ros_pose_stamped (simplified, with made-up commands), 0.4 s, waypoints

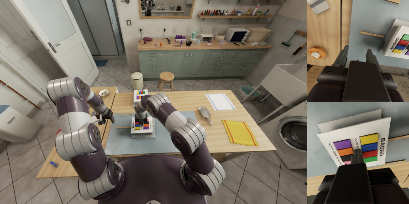R 438 79 90, 3 3 -100, 0 100 3, 0. L 419 321 173, 0 0 -100, 1 -100 0, 56. Base. Camera 18 -1 857, 65 -2 -76, -3 -100 0
right_pose: {position: {x: 0.4382, y: 0.0793, z: 0.0898}, orientation: {x: 0.000, y: 1.000, z: 0.016, w: 0.014}}
right_gripper: {position: 0.0000}
left_pose: {position: {x: 0.4191, y: 0.3207, z: 0.1733}, orientation: {x: 1.000, y: 0.003, z: -0.002, w: 0.000}}
left_gripper: {position: 0.0563}
base: {forward: 0.0000, left: 0.0000, turn_left: 0.000}

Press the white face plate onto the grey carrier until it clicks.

right_pose: {position: {x: 0.4358, y: 0.0779, z: 0.0752}, orientation: {x: 0.000, y: 1.000, z: 0.015, w: 0.013}}
right_gripper: {position: 0.0001}
left_pose: {position: {x: 0.4195, y: 0.3207, z: 0.1730}, orientation: {x: 1.000, y: 0.003, z: -0.003, w: 0.000}}
base: {forward: -0.0001, left: 0.0002, turn_left: 0.000}
